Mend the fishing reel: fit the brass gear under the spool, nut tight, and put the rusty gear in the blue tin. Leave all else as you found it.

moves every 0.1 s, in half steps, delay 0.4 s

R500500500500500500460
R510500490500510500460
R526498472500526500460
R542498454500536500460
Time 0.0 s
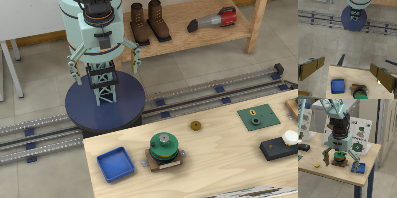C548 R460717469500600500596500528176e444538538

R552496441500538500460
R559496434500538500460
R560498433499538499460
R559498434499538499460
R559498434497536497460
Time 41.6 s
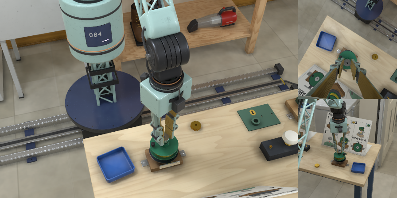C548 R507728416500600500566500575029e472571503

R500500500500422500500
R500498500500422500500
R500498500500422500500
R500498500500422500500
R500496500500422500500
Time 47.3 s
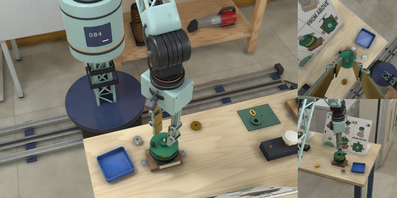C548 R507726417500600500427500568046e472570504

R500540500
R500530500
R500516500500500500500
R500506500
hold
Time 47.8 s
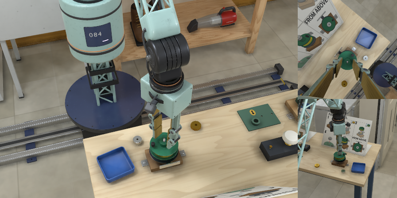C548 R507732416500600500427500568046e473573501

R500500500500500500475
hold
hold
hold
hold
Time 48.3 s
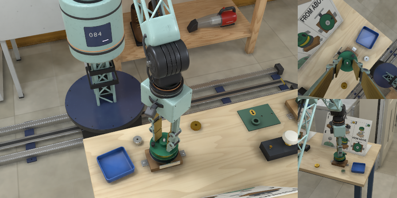C548 R507734416500600500427500568045e473574500

hold
hold
R500500500500500500490
hold
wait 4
R500480500
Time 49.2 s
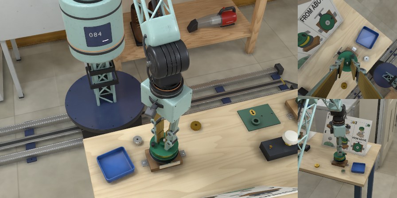C548 R507734416500600500427500568028e473574500

R500460500
R499446501
R500444500
R503442500
R507438499
R527440493
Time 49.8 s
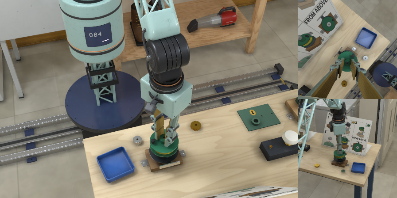C548 R507727416500600499427500568028e472570503

R551442487
R577460479
R592484475
R595512475
R589536477
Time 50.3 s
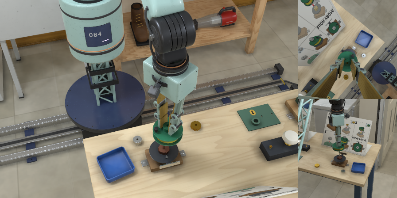C548 R513710415500600500427500568028e473566508

R572564483
R554586487
R536598491
R524602493
R514598497
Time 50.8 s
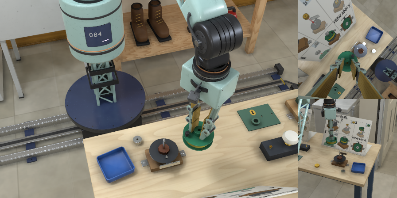C548 R536715409498600502427498568028e487579502

R507590499
R503570500
R500552500
R499534501
R500522500
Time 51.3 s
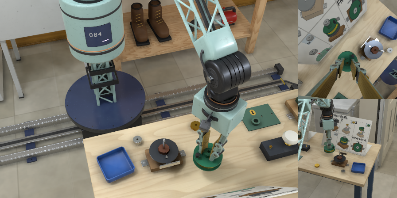C548 R542741408499600501427499568028e494593494

R500510500
hold
hold
R500500500500500500513
hold
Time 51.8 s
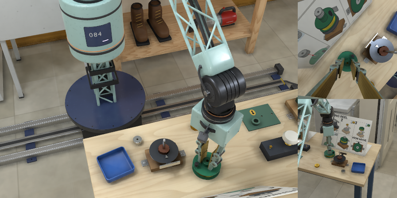C548 R542749407500600500427500568028e495597492

hold
hold
R500488500
R500466500500498500500
R496438501500490500511
R487416504500480500500
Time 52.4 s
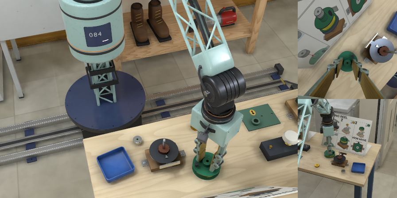C548 R542749408500600500427500568042e495597492

R470406507500474500500
R449412513503474500500
R429436519503474500500
R409464521501472501500
R401486524501472501500
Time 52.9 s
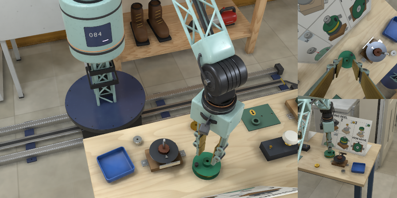C548 R540735408500600499420501560053e491586498

R401504524503472503500
R418516521503474503500
R442526515503478503500
R469530508503484503500
R489530503
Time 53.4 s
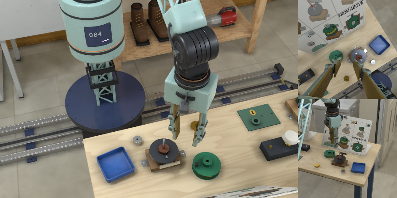C548 R518723414501600498407502537052e476571504

R499520501
R500510500
hold
hold
hold
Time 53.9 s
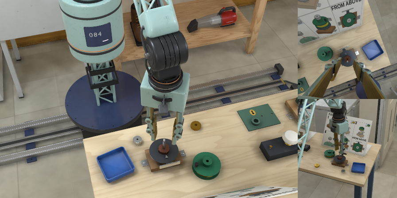C548 R507729417501600500403501523052e472572502

R500518500
R500536500
R500548500
R500548500
R500542500
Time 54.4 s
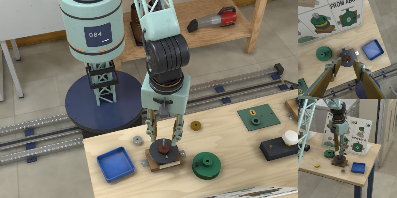C548 R507731417500600500403500523053e473572501

R500534500
R499514501
R500502500
hold
R500500500500500500478
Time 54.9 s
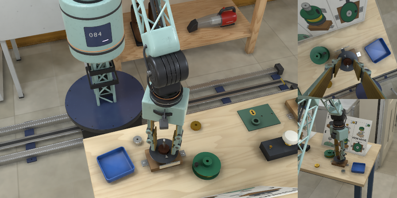C548 R507743416500600501403500523053e475579497

hold
hold
hold
hold
hold
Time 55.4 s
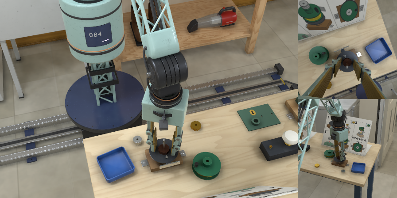C548 R507744417500600500403500523052e475579497

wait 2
R500480500500500500490
R500458500
R500442500
R500442500
R500442500
